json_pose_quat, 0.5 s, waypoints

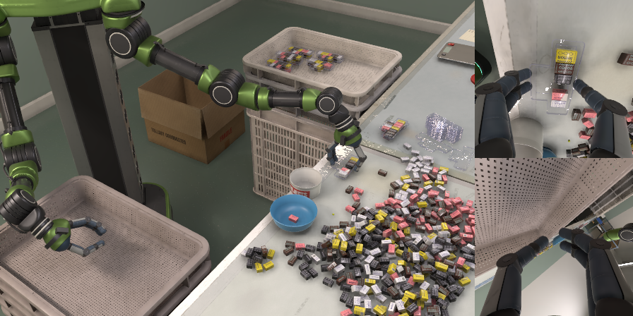R 675 92 813, -23 84 -50, -88 4 47, 16, tips 0 -17 146, 12 16 147, -12 16 147. L 455 885 778, 0 0 -100, 69 72 0, 64, tips 0 39 145, 12 -42 147, -12 -42 147. Camera 1771 403 1880, -79 7 -61, 14 99 -6
{"right": {"position": [0.675, 0.092, 0.813], "rotation": [0.178, -0.512, 0.697, 0.469], "gripper": 0.016, "thumb": [0.000, -0.017, 0.146], "index": [0.012, 0.016, 0.147], "middle": [-0.012, 0.016, 0.147]}, "left": {"position": [0.455, 0.885, 0.778], "rotation": [0.000, 0.372, 0.928, 0.001], "gripper": 0.064, "thumb": [0.000, 0.039, 0.145], "index": [0.012, -0.042, 0.147], "middle": [-0.012, -0.042, 0.147]}}

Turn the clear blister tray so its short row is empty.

{"right": {"index": [0.012, 0.016, 0.146], "middle": [-0.012, 0.016, 0.146]}, "left": {"position": [0.462, 0.878, 0.823], "rotation": [0.000, 0.373, 0.928, 0.001], "gripper": 0.049, "thumb": [0.000, 0.033, 0.145], "index": [0.012, -0.036, 0.146], "middle": [-0.012, -0.036, 0.146]}}
